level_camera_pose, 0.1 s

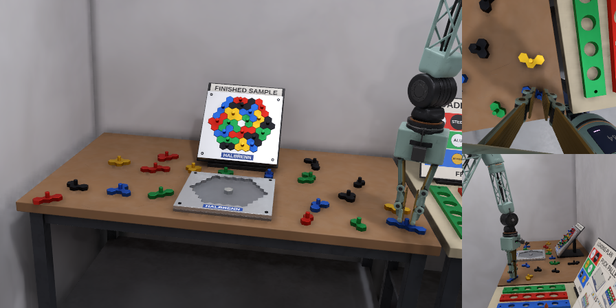R 507 569 1186, 0 100 0, 90 0 -43, 19. Base. Camera 609, 2 34 94, 100 -5 0
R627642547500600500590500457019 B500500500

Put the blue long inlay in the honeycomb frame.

R627642547500600500591500457000
